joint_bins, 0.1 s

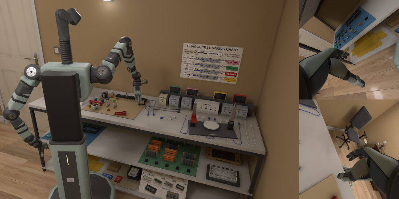R joints 134 23 -18 113 31 -44 129, 273 -438 939, 1 0 -100, -100 -10 -1, 52, tips 12 7 104, 20 71 105, 5 71 106, -8 34 56. L joints 154 146 -44 66 -26 -1 -131, 167 303 528, 1 -2 -100, -100 0 -1, 81, tips 13 10 103, 18 -89 104, 3 -90 105, -11 -90 102. Torso joints 781. Base. Camera -1242 -442 1620, 91 -5 -40, -4 -100 3

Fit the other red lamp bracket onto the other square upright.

121 129 144 126 128 125 150 165 128 128 128 128 128 128 128 128 128 128 128 128 128 128 128 128 128 128 128 255 128 128 128 128 128 128 128 128 128 128 128 128 128 128 128 128
